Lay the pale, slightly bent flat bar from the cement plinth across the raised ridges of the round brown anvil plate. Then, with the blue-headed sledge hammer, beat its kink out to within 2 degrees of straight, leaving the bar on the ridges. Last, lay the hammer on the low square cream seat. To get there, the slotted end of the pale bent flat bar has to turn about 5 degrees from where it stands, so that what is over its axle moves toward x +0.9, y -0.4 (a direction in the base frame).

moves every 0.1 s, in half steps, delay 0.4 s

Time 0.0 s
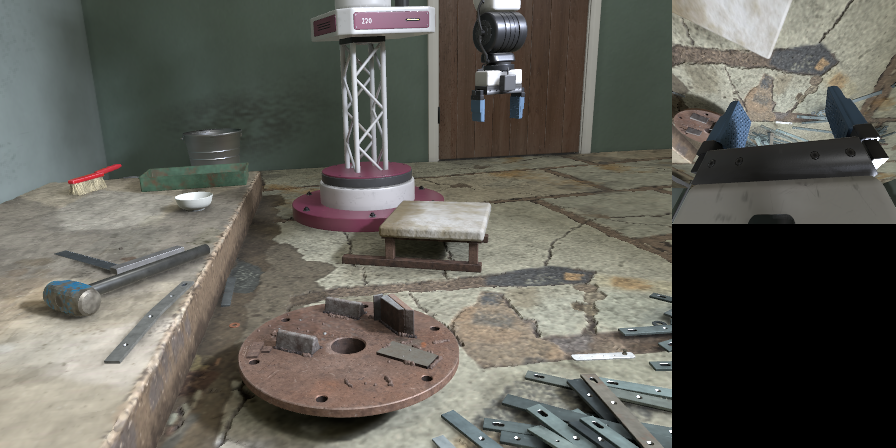C514 R600530592500600500596500529094e583330633

hold
R490502494
R474506488500502500497
R450512475497504500500
R429518462497504500495
R412520452497506500500
R404522449497506500497
R401524449496506499500
R400524450496506499500
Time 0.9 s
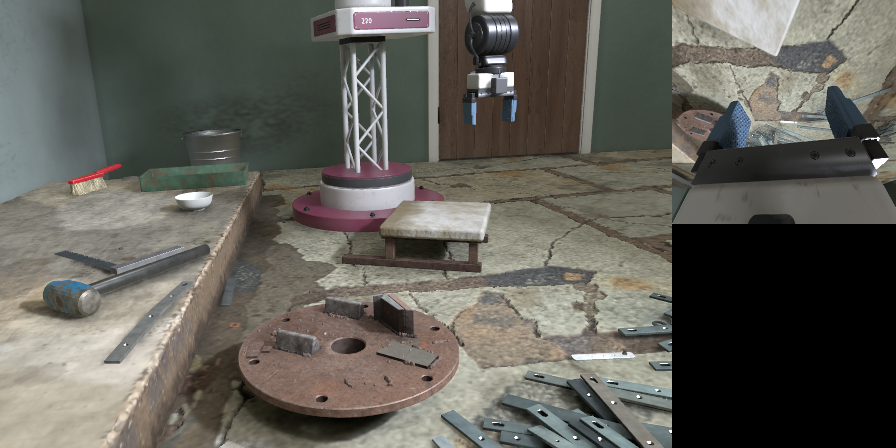C514 R592532589500600499596500528094e579331631

R400522447497508500500
R400524447497508500496
R401524449496506502500
R401524449496506502500
R401522449497506500500
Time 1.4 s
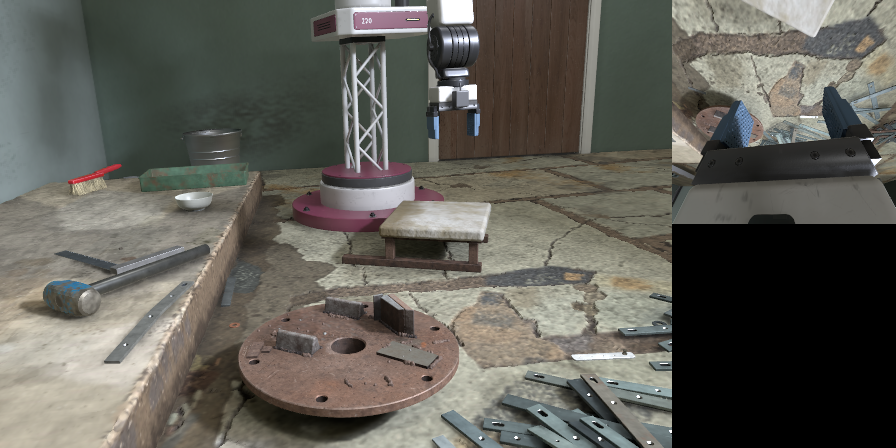C514 R570537576501600497597500523087e560337622

R401522446496506499495
R401524449494506500500
R401524449496506502500
R401522449497508500500
R400522447497508500496
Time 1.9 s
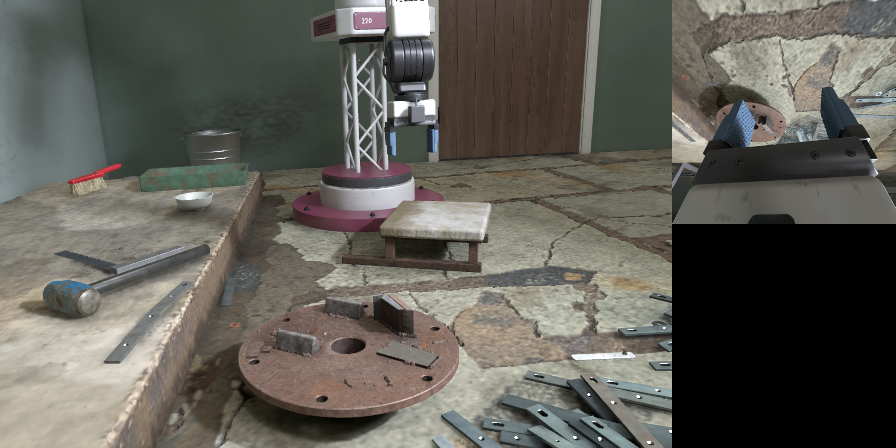C514 R541544561501600494599500517078e541345614

R400524447496506499500
R400524450494506500500
R400522447496506502500
R401522449497506500496
R401524449497508500500
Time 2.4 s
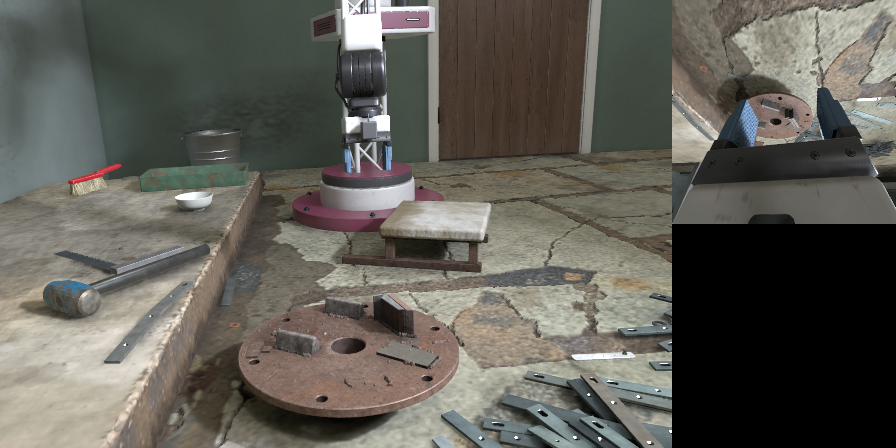C514 R515551548500600491599501510074e522354610

R400522447496508502500
R401524449496506502500
R401524449496506499495
R401524449496506499500
R400522447497506500500
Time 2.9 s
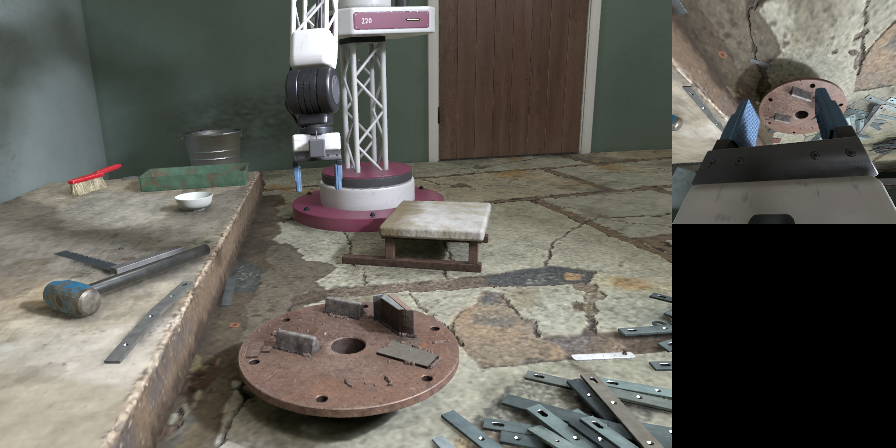C514 R488557534500599488600501504070e504365607

R403522447496506502500
R400522447494508500496
R401524449496508499500
R400524447497506500500
R403524447496506502500
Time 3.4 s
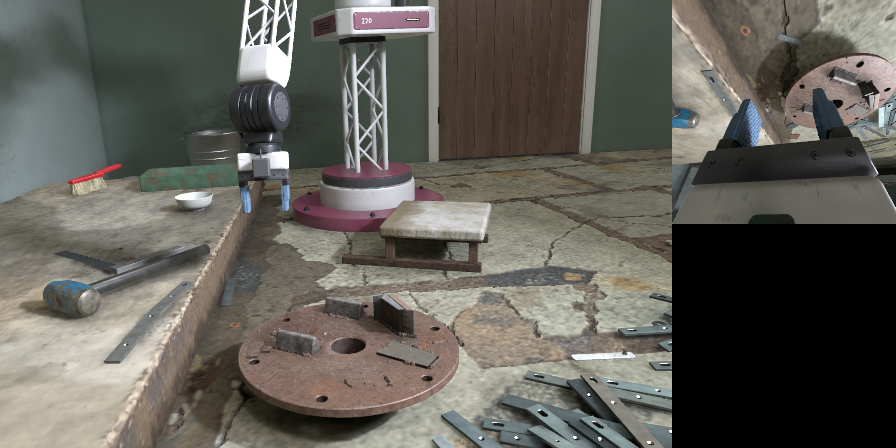C514 R462563520499599485600501499065e488379606

R401524449496506502496
R404522451496506499500
R409520453496506499500
R426518460497506500500
R447514473
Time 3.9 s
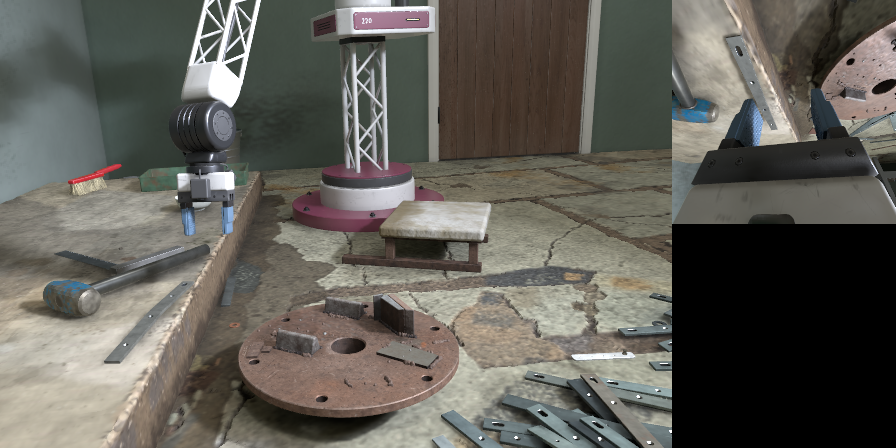C514 R438569508498598482600500493061e475396605

R472508484499502502500
hold
hold
hold
R500500500
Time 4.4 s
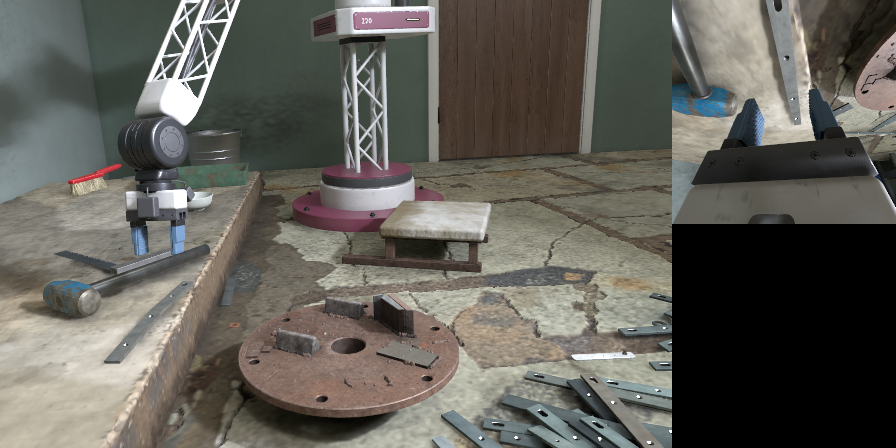C514 R416574496498598480599500488057e465414607

R500500500500500500497
R502508494
R506522484500500500491
R508540475e515572507
R509550468e518594510
R510556467497500500500
R508558470
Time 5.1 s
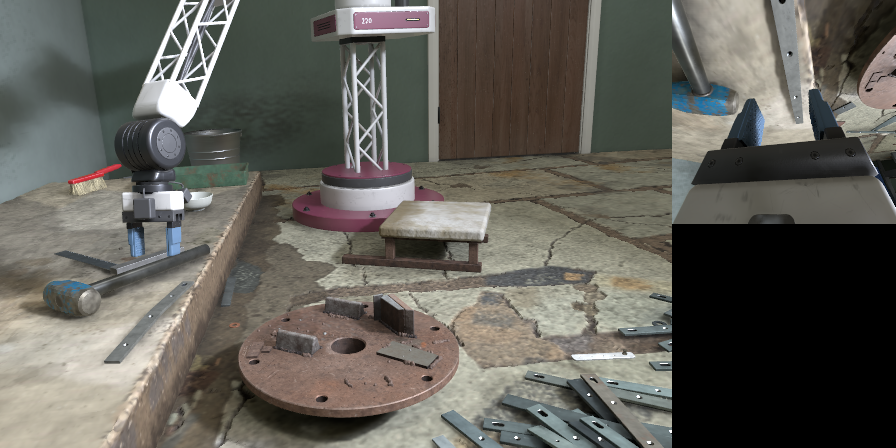C514 R416574495497598480599500488054e465416607

R506560481499500502496
R502552491
R500542494
R500524497
R500510500
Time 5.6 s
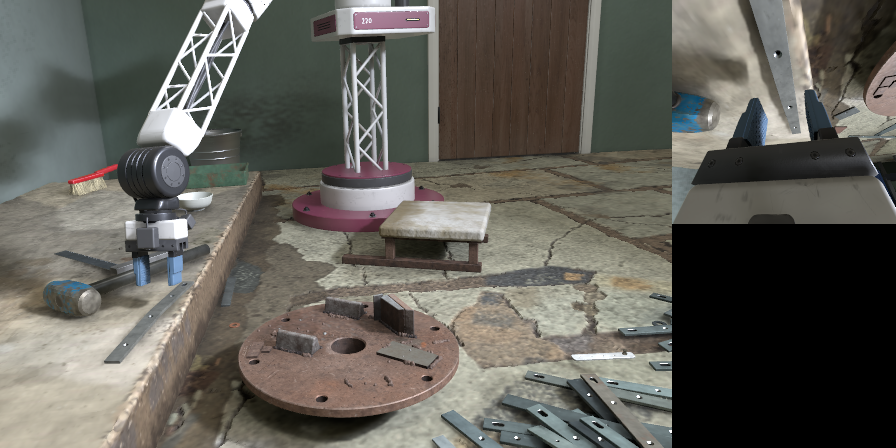C514 R418587488498598479599500488048e468438608

hold
R499500502500500500460
R500500500500500500460
R500500500500500500460
R502502501500500500463
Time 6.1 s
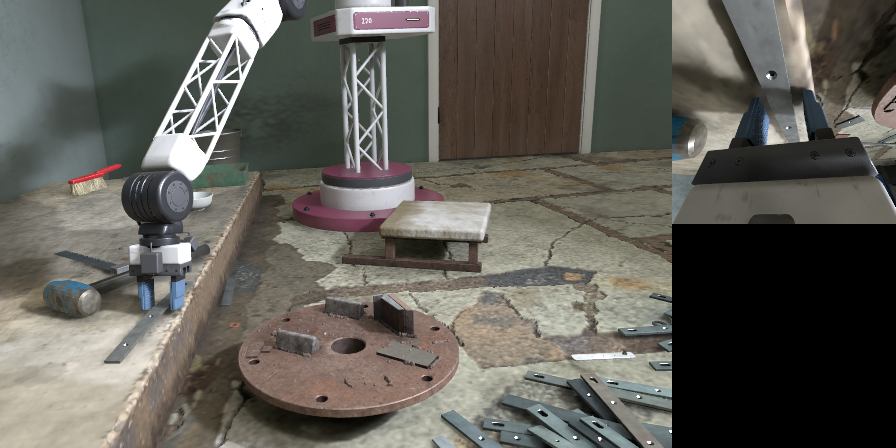C514 R419596486497598479599500488044e470451610

hold
R500500500
hold
hold
R500480500
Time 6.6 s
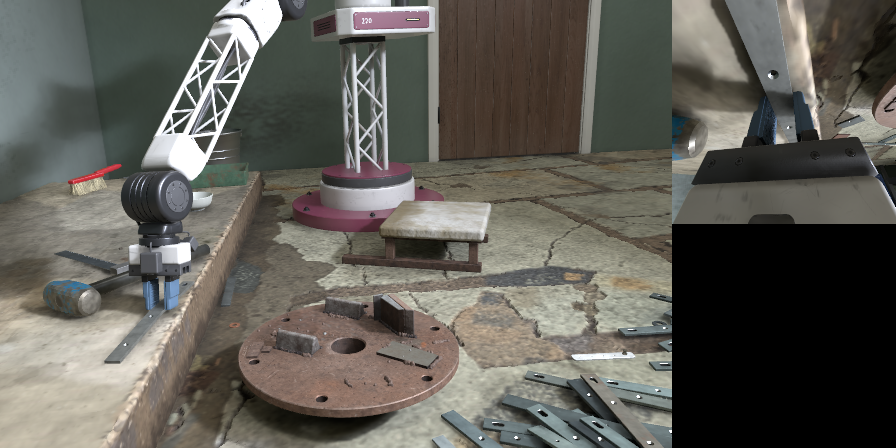C514 R418596487497598479599500488024e470451610

R500458500
R507430498e491394471
R517416499500502500500e490360457
R545420497500508500500e510362455
R578440496501514498500e533392465
R603470497501516498500
R610492495500518500500
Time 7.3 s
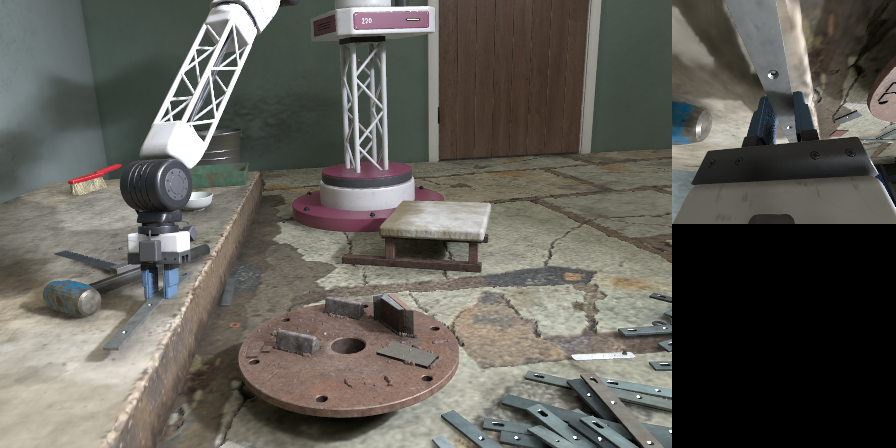C514 R419589487497598479599500488024e469439607

R615506496500520500500
R613510495498518499500
R613508495498518499500
R612508496500518500500
R612508496500518500500
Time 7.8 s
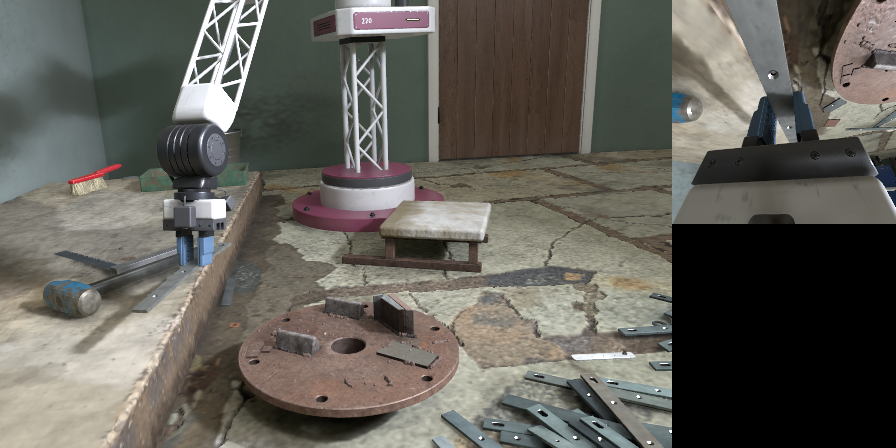C514 R439577486495598480597500476024e478415598

R612508496500518500500
R609508497500518500500
R602506496498518499500
R582506497498514499500
R558504497499508502500
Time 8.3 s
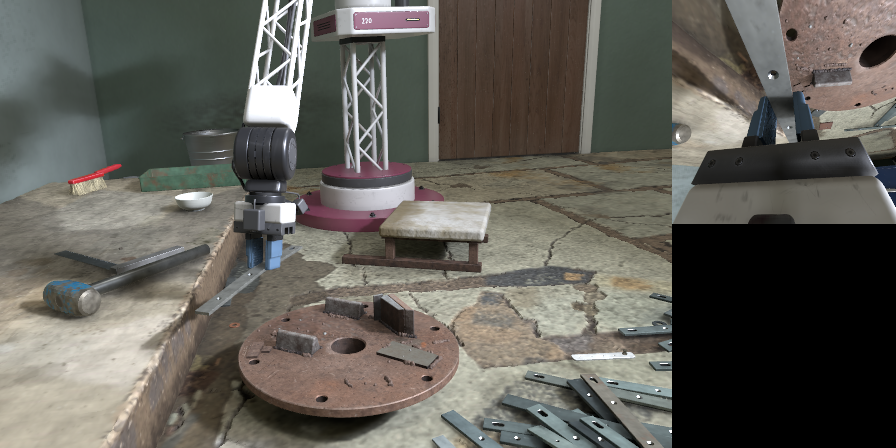C514 R469579485492598481591500459024e496411593

R530500497499504502500
R510498498
hold
hold
R500498500
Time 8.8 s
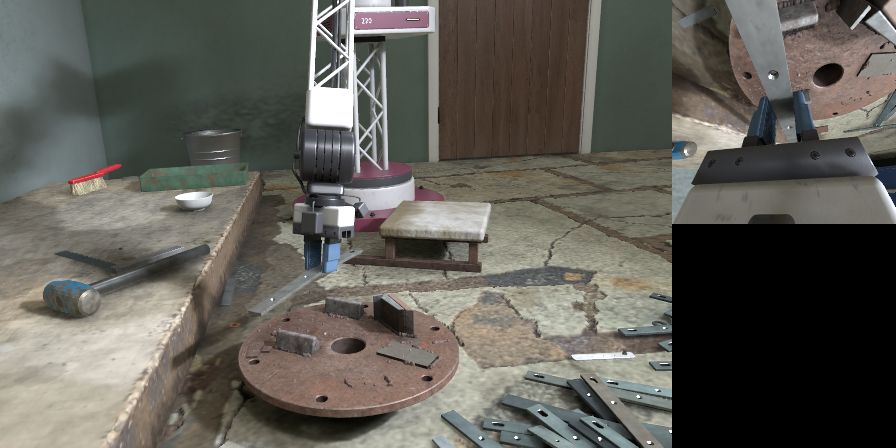C514 R492581484489598482585500447024e511412591

R500504500
R503518500
R503536500
R504554501500500500500
R504560501
R504550501
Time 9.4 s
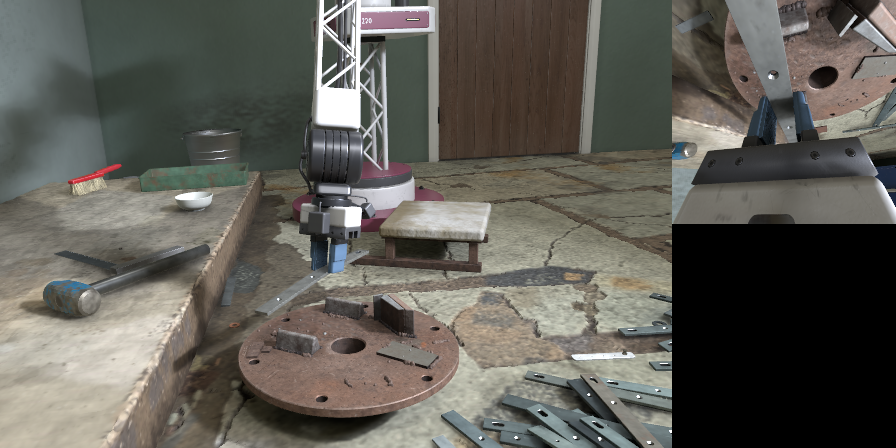C514 R494582484489598482584500446024e512412591

R502536501
R500526500500500500500
R500524503502500501523
R500510500500500500500
hold
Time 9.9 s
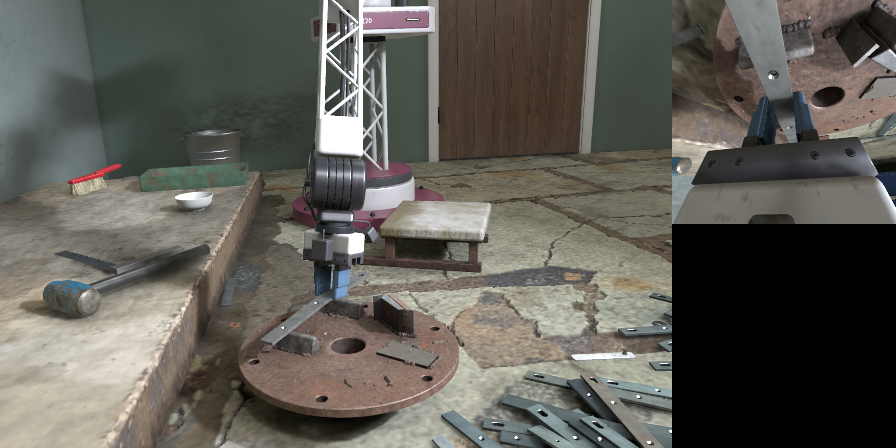C514 R495595484489598482584500446024e513426593

R500500500
hold
hold
hold
hold
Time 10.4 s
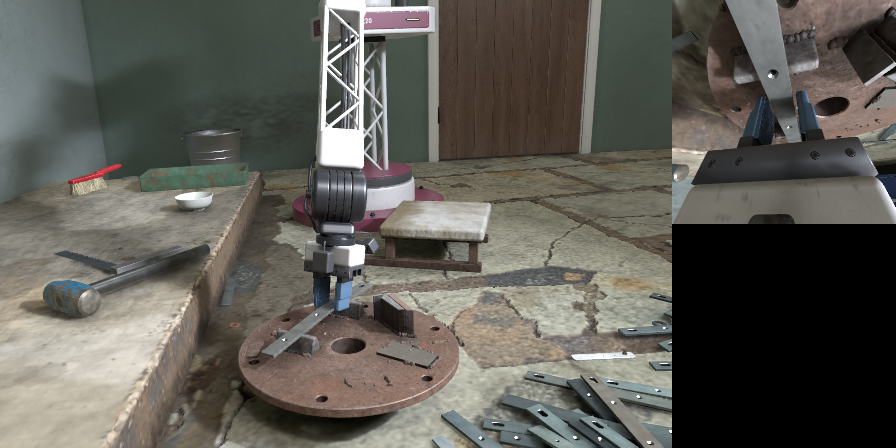C514 R495599484489598482584500446038e513431593

R500482500
R500460500
R493430499
R481414507503500500503
R454414510
R425434519504502498506
R404462525
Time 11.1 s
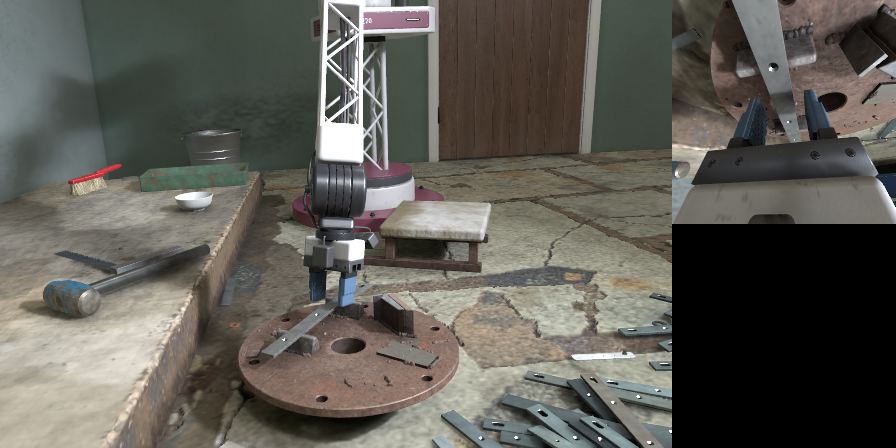C514 R495595484489598482584500446047e513426593

R395480526505500497509
R394494530505500497500
R391492527505500497503
R391494527
R391494527504500498503
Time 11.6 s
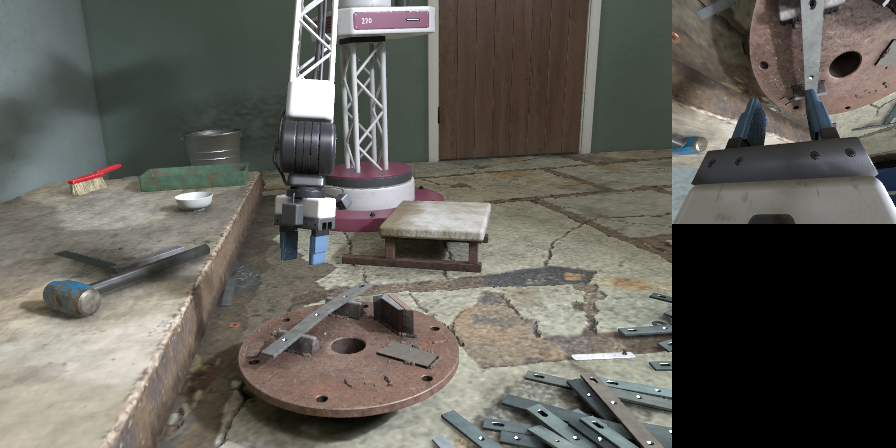C514 R480577488490598484584500446053e503406592

R393494529505500497500
R393494529505500497503
R393494529504500498500
R393494529504502498503
R391494527503502497500
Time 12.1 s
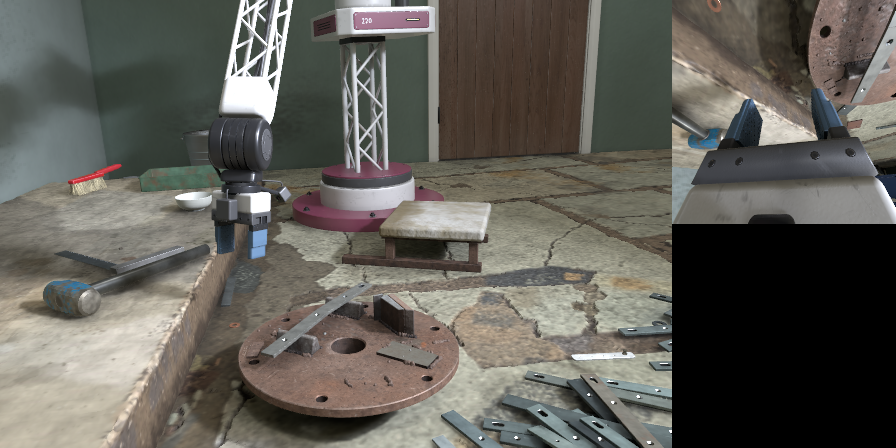C514 R455576494492599488584500446062e485405596

R393494529504500495503
R393494529505500497500
R393494526504500498503
R397496527504500498500
R405496526504500498500
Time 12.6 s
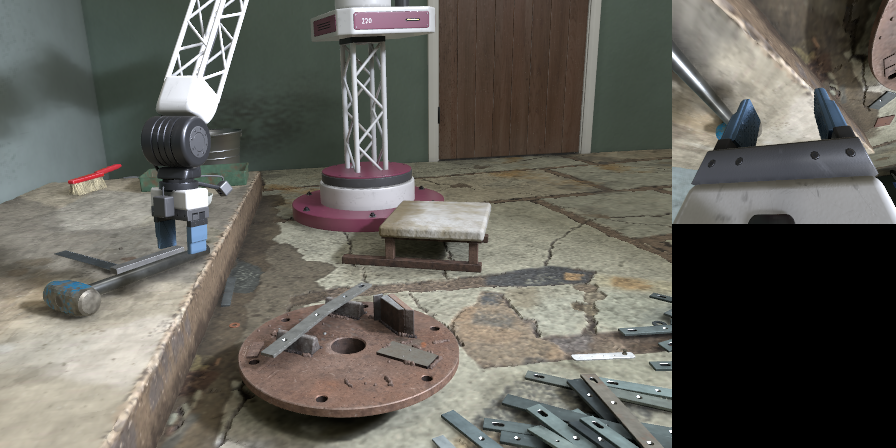C514 R423574503495600492584500445068e467407602

R426494518
R451498513503500500500
R476498506
hold
hold
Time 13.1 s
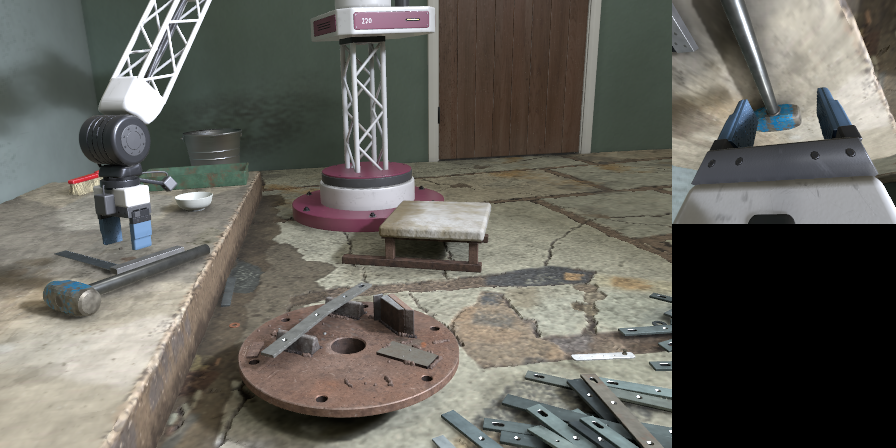C514 R396572510498600496584500446074e452412609

R500500500
hold
R502510501500500500493
R503526505
R505550512498500499478
R505572515
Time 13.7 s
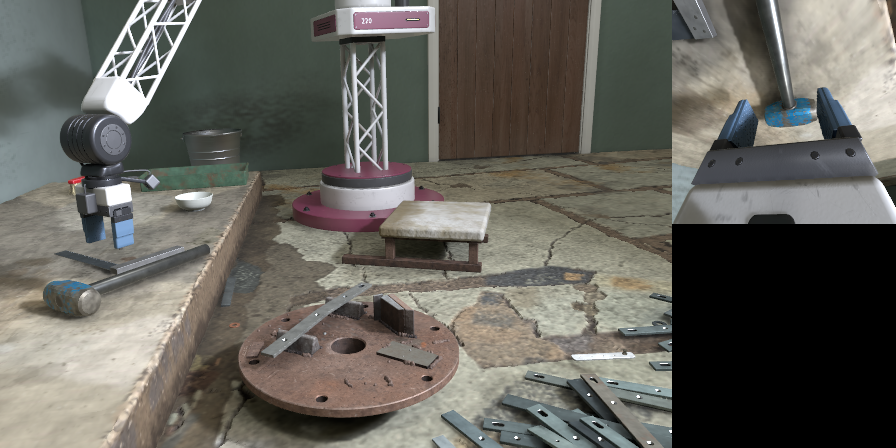C514 R389572512498600498584500446074e449414611

R505582515500498500479
R504574511
R500558506
R500546503
R502532501
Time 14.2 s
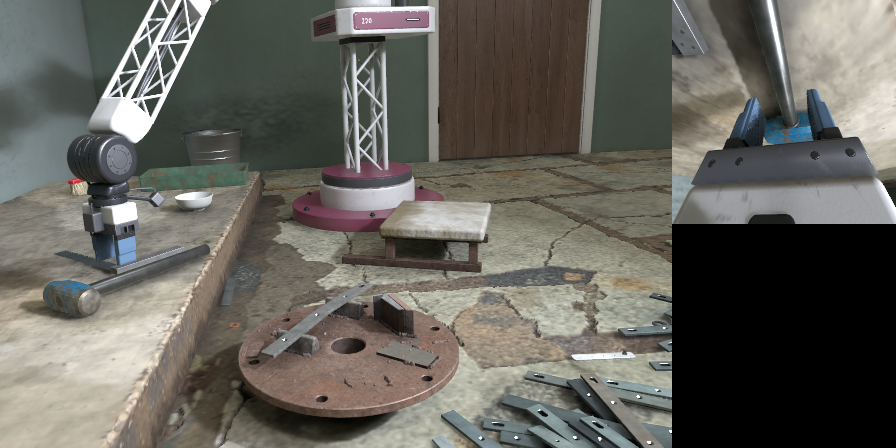C514 R390581514498600497584500446053e449422612

R502516501
R500502500499500502497
R498498499500500500497
hold
R500500500500500500460
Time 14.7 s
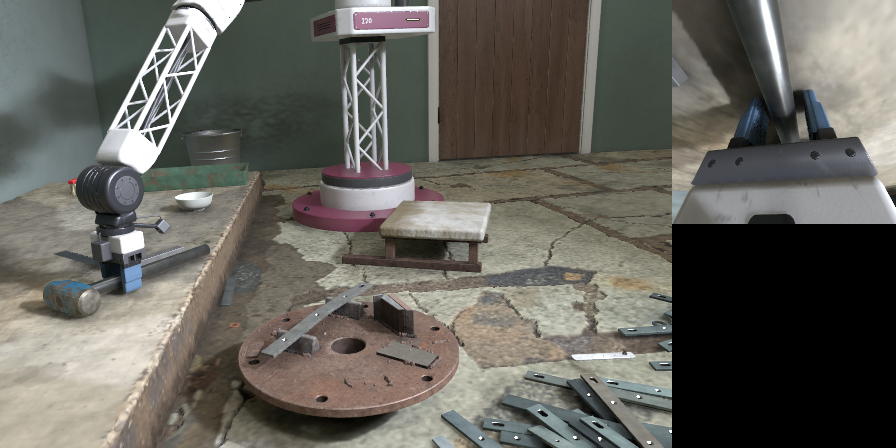C514 R391597516498600497584500446046e450438614

R500500500500500500460
R500500500500500500471
hold
hold
hold
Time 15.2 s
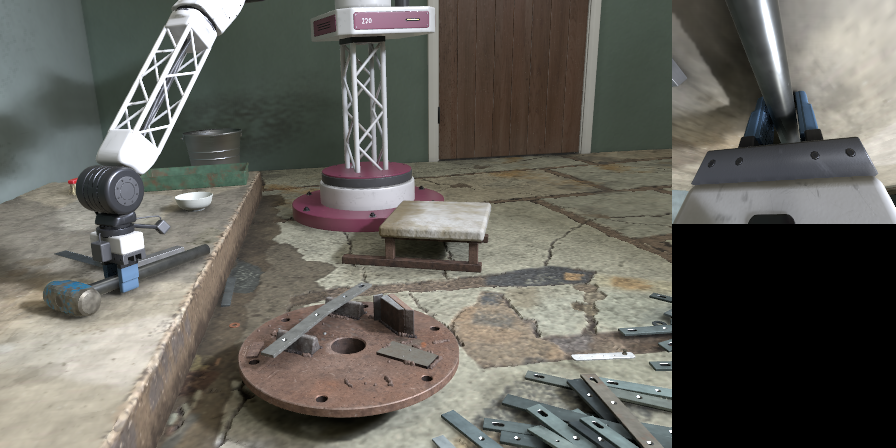C514 R391596515498600497584500446025e450439614

hold
R500494500497500495500
R502488501495500488500
R503478500491500477500
R503468497487500470500
R501462493483502464500
R499460492479504466500
R498458490479502466500
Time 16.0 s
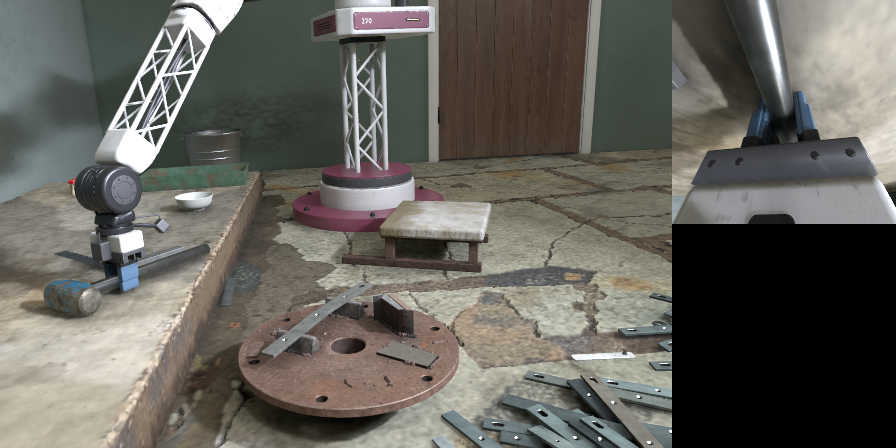C514 R391596516503600495585495447025e449438615

R498456490478502468500
R499456492477502469500
R500456494477504469500
R505456497477502469500
R510458498475502468500
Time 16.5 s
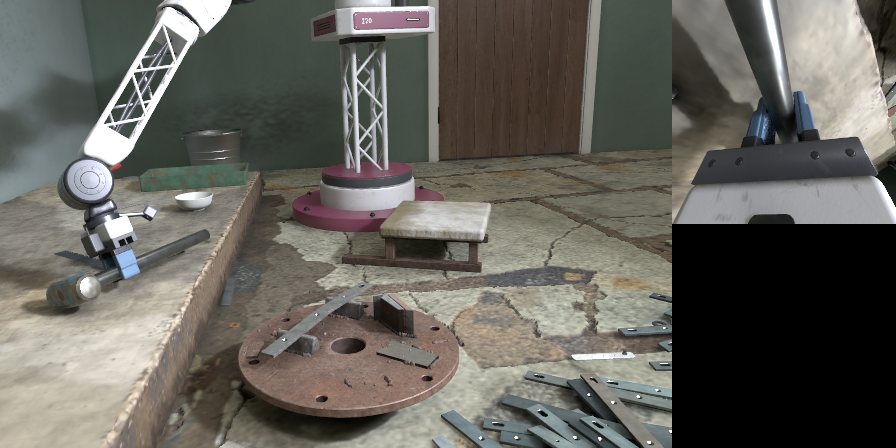C514 R393591516531594485579465449025e443439619

R508458499477504469500
R509456502478504468500
R513448501478504468500
R523448498474502469500
R548452491473500474500
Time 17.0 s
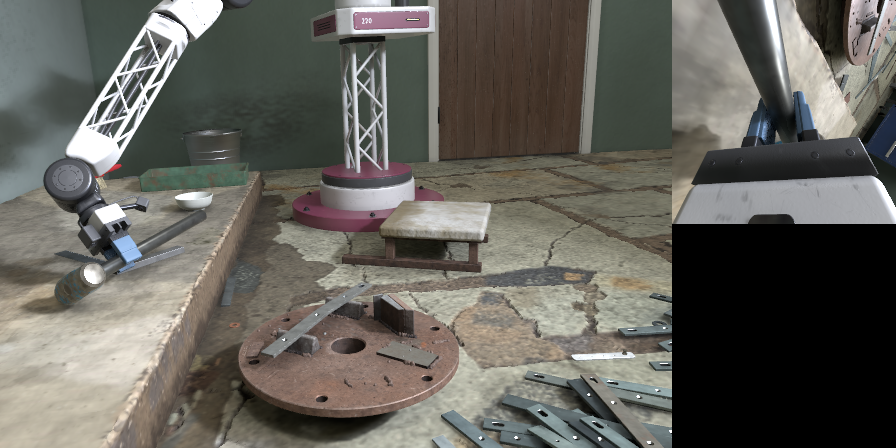C514 R397584516559574468561433457025e437441624

R576462486471498475500
R596468480474496478500
R602468477473494482500
R605470477475492483500
R605470477473492485500
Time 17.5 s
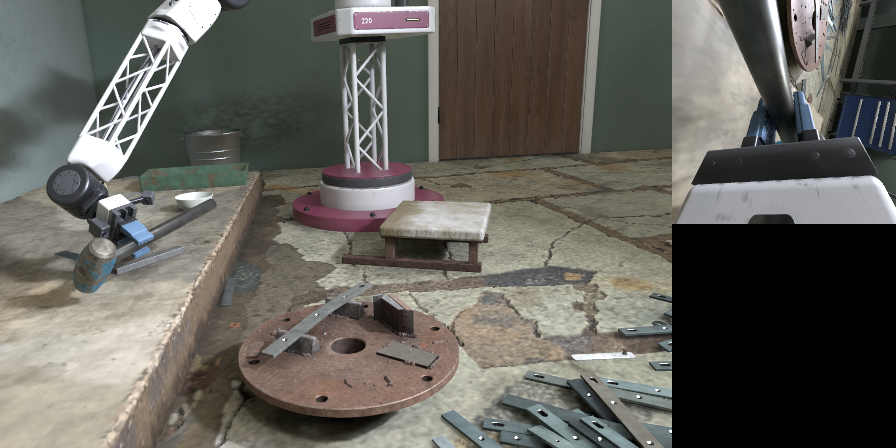C514 R407576516576548456538412471025e435441627

R606470476473494485500
R608472477473494482500
R608470477473492482500
R609470478473492485500
R608470477473494485500
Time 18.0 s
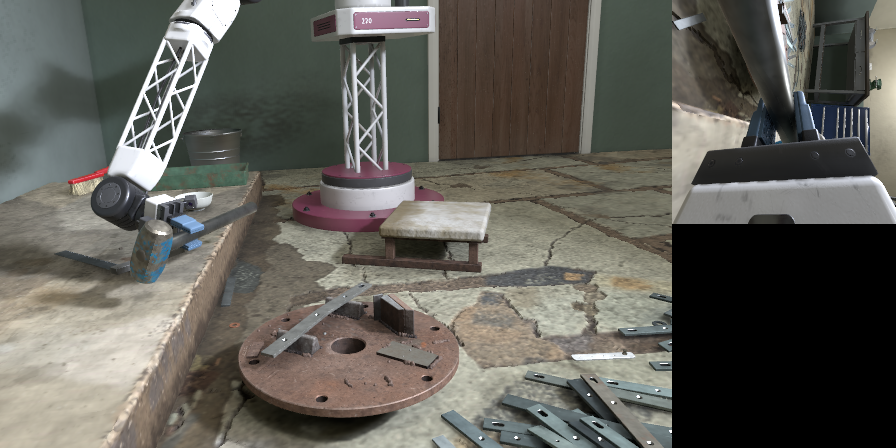C514 R434571512584525452524403492025e446439621

R606472478475494483500
R604476481475492483500
R595476482478492486500
R573478484481496489500
R549482489485498493500
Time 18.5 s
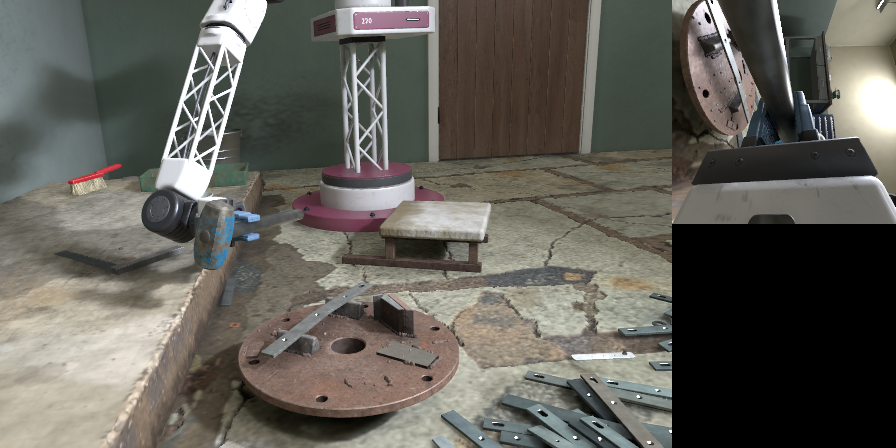C514 R463566506589501454509401514025e460440614

R522488496
hold
R500490497
hold
hold
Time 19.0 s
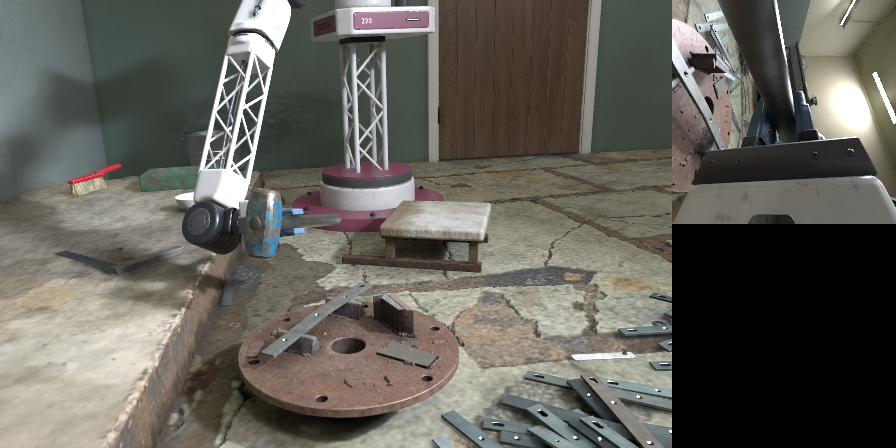C514 R482563503589486457498404527025e473444610

R515492492
R536492483493498502500
R559490475492498503500
R566490470
R560490473495500503500
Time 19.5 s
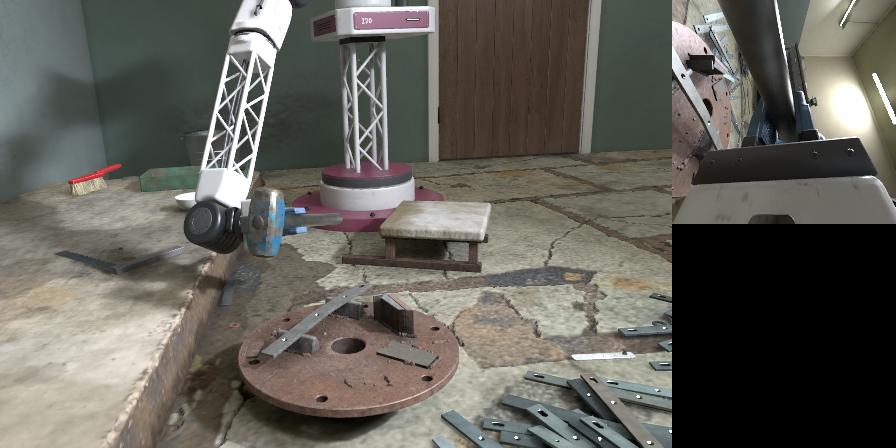C514 R483563503590486458497404527025e474444610

R543492481
R522490490
R513506501499500502500
R530578523526502507500
R560662547555502513500
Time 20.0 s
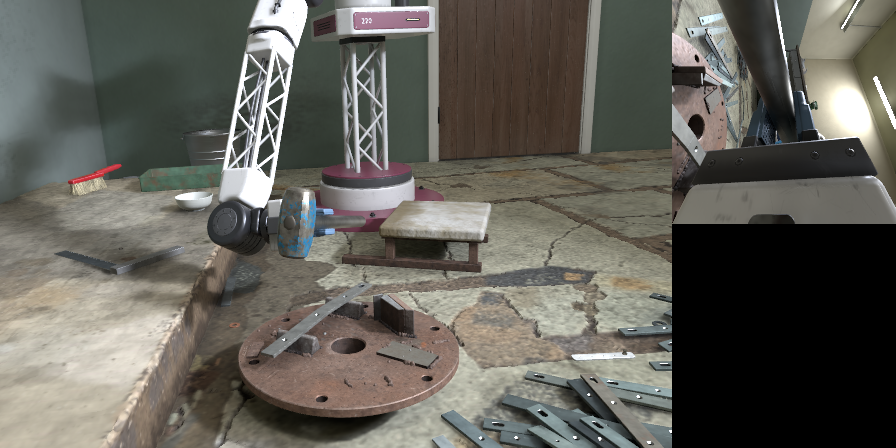C514 R496563497590486459498404528025e482444606

R572696563562502514500
R533588532522502508500
R489472504493500496500
R467416480482500490500
R472420478482500493500
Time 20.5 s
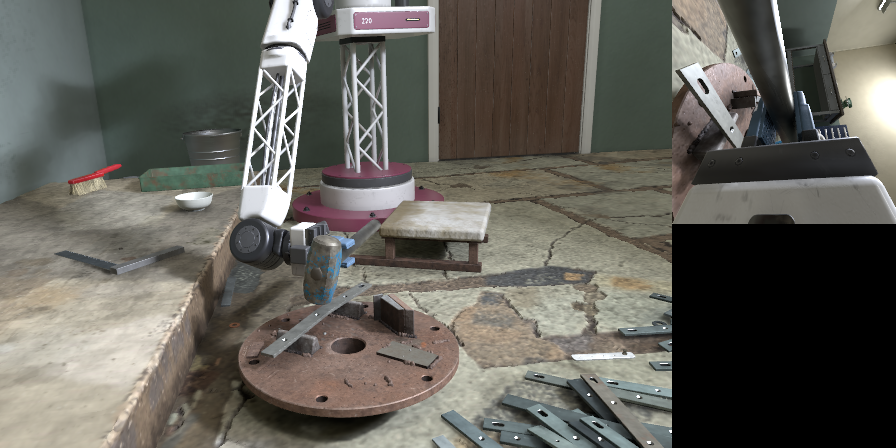C514 R507585502590503457503400499027e487451606

R485456493488498495500
R492474493
hold
hold
hold
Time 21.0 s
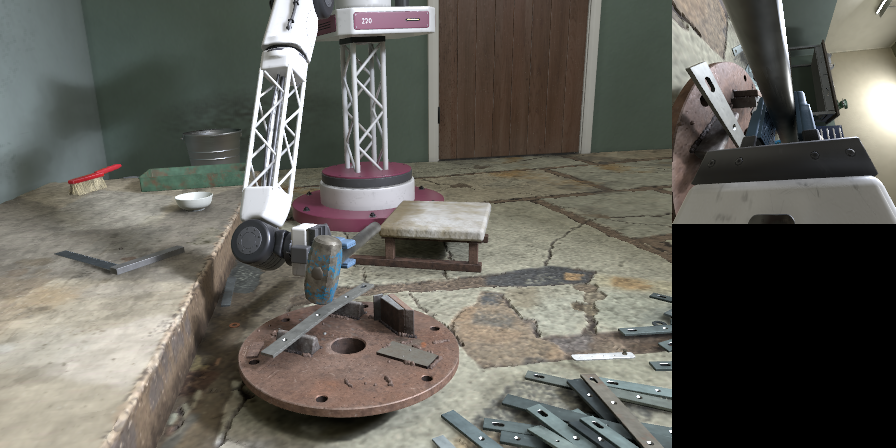C514 R505579501590499456503401510025e487451607

R498492499493502502500
R497486497489500501500
R483440480473500500500
R472402462462500498500
R499482486493502502500
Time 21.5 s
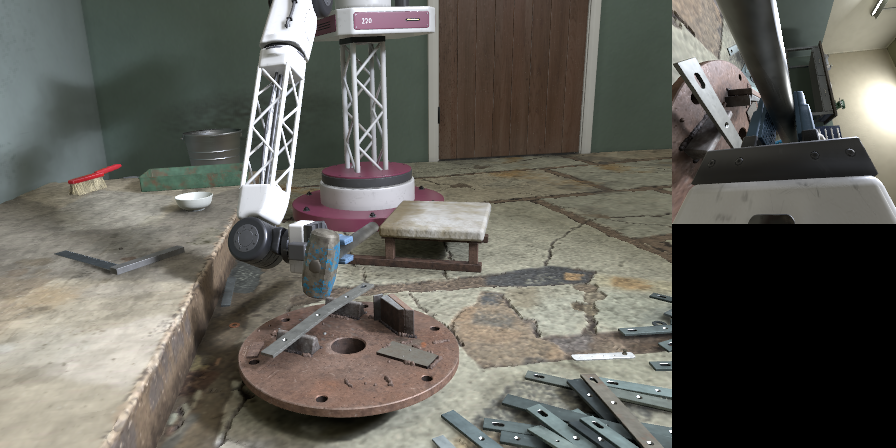C514 R504578500590498457502400510025e486450607

R548620536546502505500
R576698574570502505500
R537592537526502504500
R491472498491500498500
R466418475481498494500
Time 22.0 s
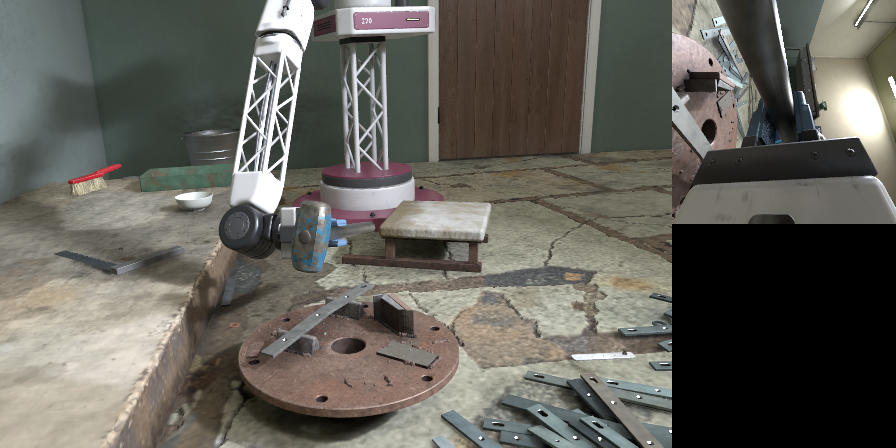C514 R503573497590496457503401516025e485446606

R470422474482498493500
R485458490488498495500
R495476493493500499500
hold
hold
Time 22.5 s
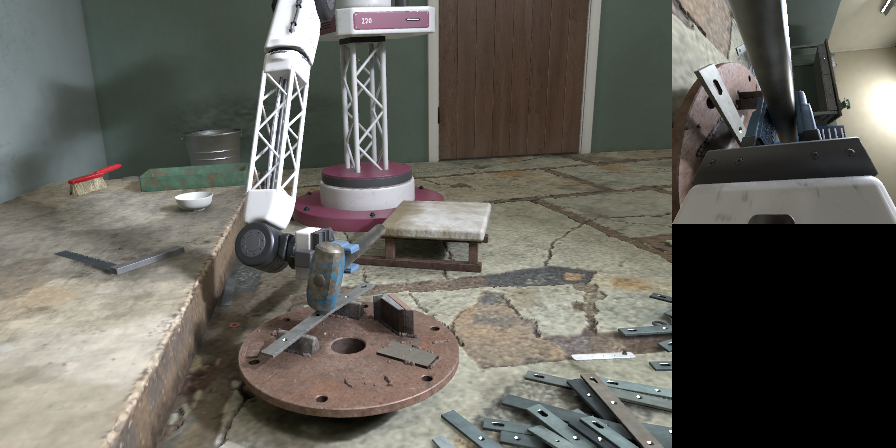C514 R506581500590501456505401509027e488452607

R487434491477498496500
R479398487466498494500
R506490508499500502500
R553640549550500509500
R570696574566502510500
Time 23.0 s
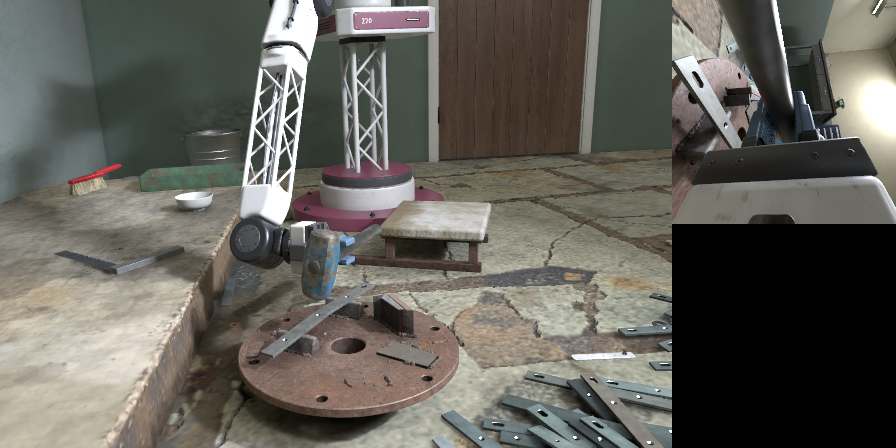C514 R505577500590497456503401511025e487450606

R526568528516502506500
R484458494493500496500
R467414474485500490500
R470420471485500490500
R465396467472498489500
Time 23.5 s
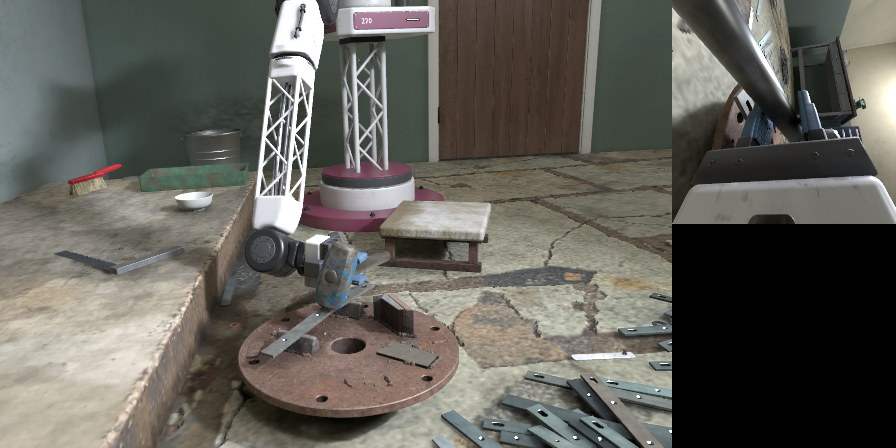C514 R512591506590508456508400499037e490454607

R466390465465498491500
R504504498503500503500
R555654553550502512500
R567686569562504511500
R523554523512502505500
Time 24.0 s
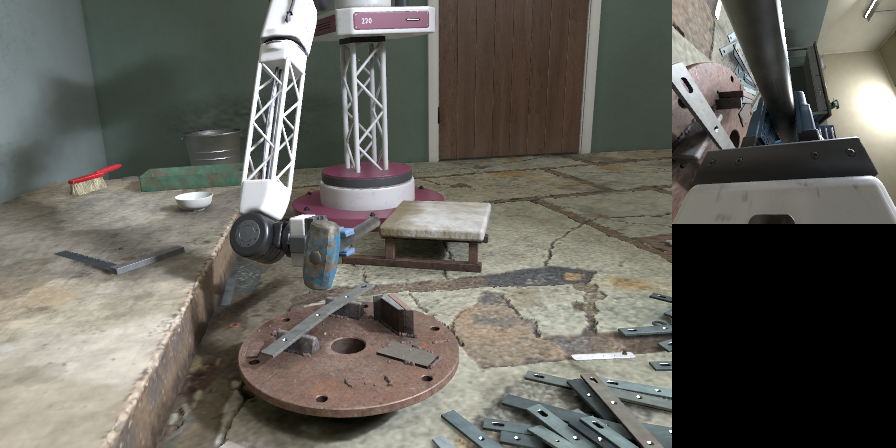C514 R504570500590493457500401517025e487447606

R482452490492500493500
R468420475485498490500
R474436478487498491500
R488462492493500496500
R495474493
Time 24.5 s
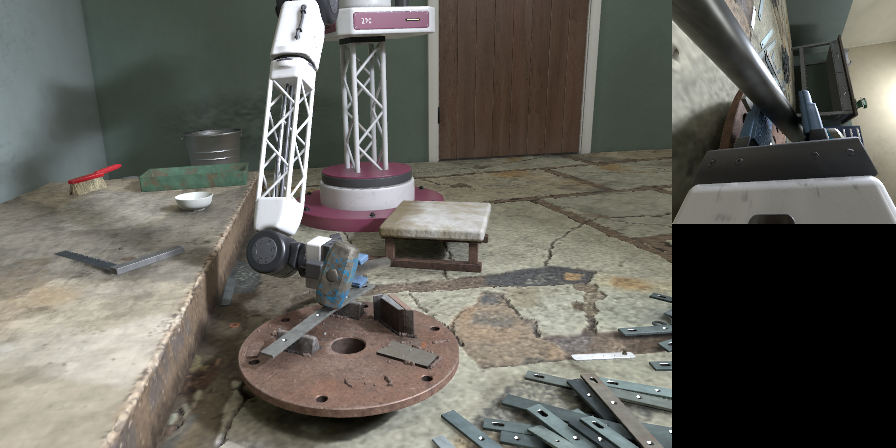C514 R511591506589507456507400498036e490454607

hold
R500494500494498500500
hold
hold
R485450481474500499500
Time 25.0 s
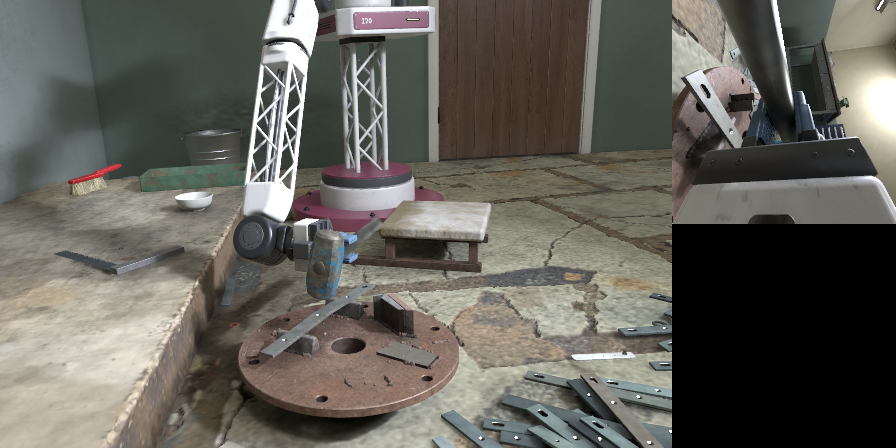C514 R506578502590499456502400506025e487448606

R463394460452500498500
R481450473475500502500
R533588520529502506500
R574700570570504508500
R549630548
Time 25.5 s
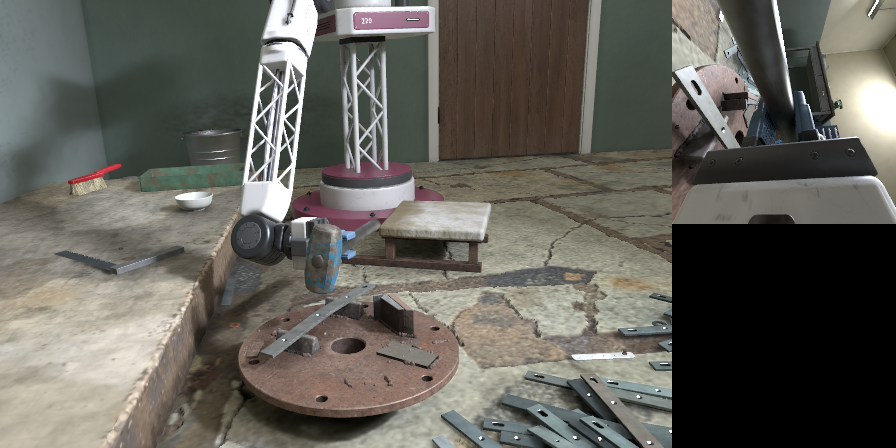C514 R504573500590494457501401516025e487448606

R499498504496500502500
R470428482481498494500
R467420474480498493500
R469414478474498493500
R459374465457498494500
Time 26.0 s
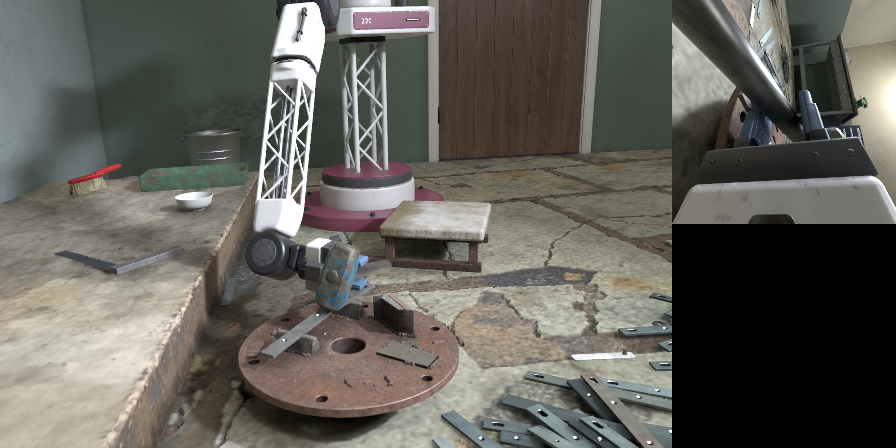C514 R511591504589507456507400499036e490456607

R480432477479500497500
R528576522527502505500
R571694567566504507500
R555640550543504508500
R506516508497500503500
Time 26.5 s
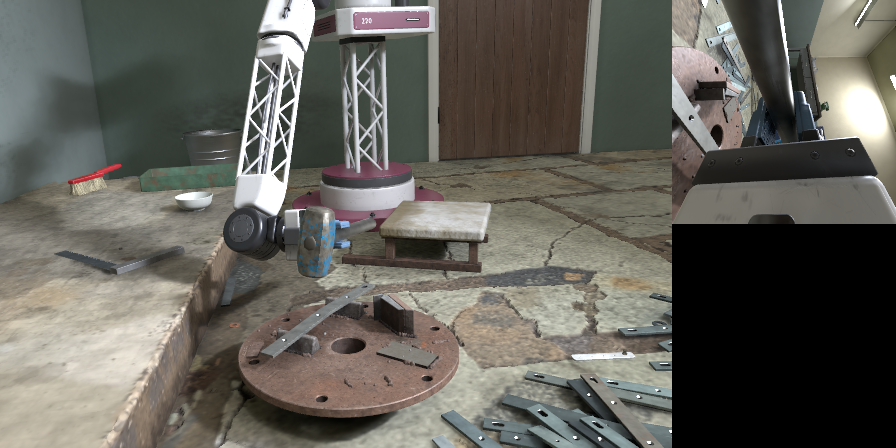C514 R502566496590491458502403524025e486446606

R473430482481498494500
R467418474478498494500
R468414472476498495500
R461380466460498494500
R477420475474500496500
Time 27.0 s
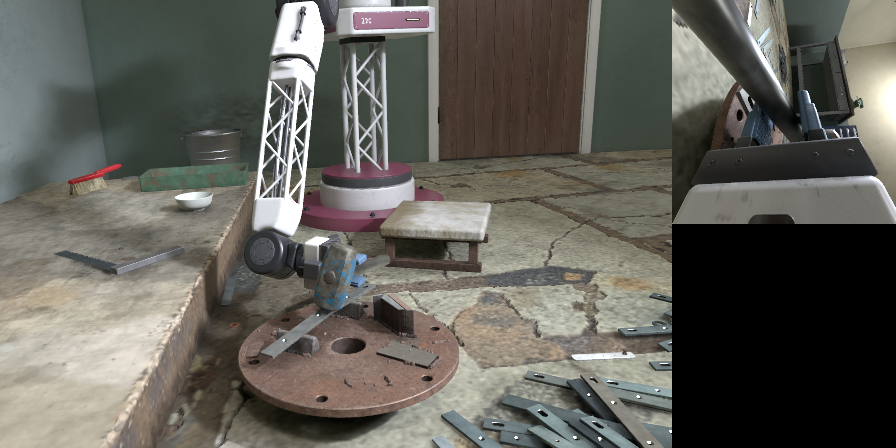C514 R510588503590504456506400503030e490456608

R524554515520502504500
R568682562562502508500
R556652554550502506500
R509518508503500503500
R476438485480500496500
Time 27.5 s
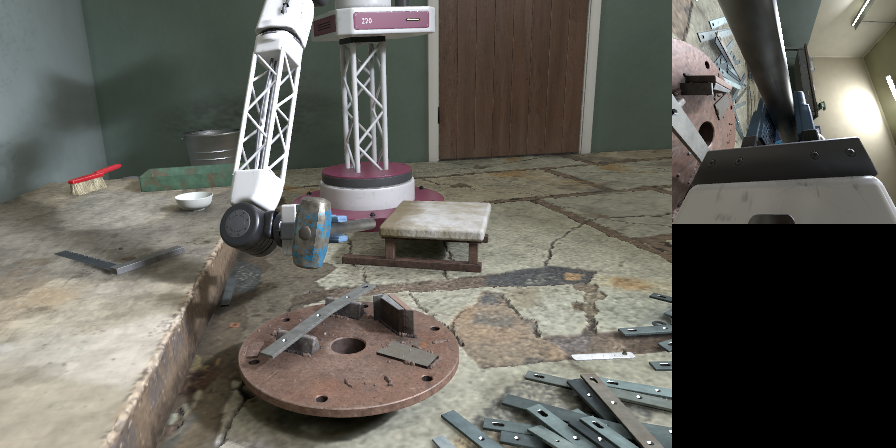C514 R503568497590493457502402521025e485444605

R468412472476500495500
R478446483484498494500
R491466489489498498500
hold
R501488498
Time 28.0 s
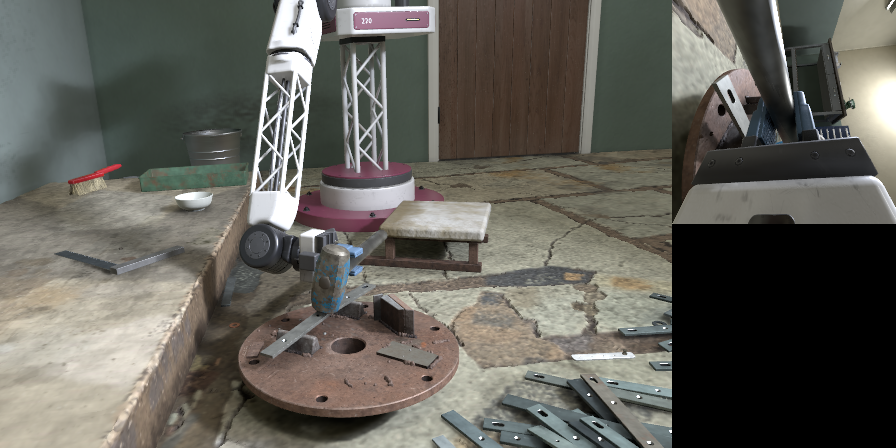C514 R508583502590502456505400506027e489453607

R500492500493500502500
R498492499490500502500
R500490497
R500486497490500499500
R490438481474500496500
